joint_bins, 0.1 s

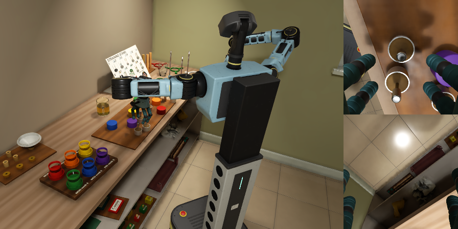R joints -23 126 28 122 119 -74 -47, 394 -264 284, 0 0 -100, 0 100 0, 112, tips 19 -66 131, 19 66 131, -19 66 131, -19 -66 131. L joints 91 77 -111 121 -103 81 72, 369 337 106, -6 13 -99, 91 42 0, 56, tips 19 36 131, 19 -36 131, -19 -36 131, -19 36 131. Torso joints 739. Base. Camera -860 782 927, 76 -40 -51, -43 -90 6

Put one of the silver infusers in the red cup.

128 128 128 128 128 128 128 255 128 128 128 128 128 128 128 128 128 128 128 128 126 127 127 127 127 126 129 95 128 123 128 128 133 128 128 133 128 128 123 128 128 128 128 128
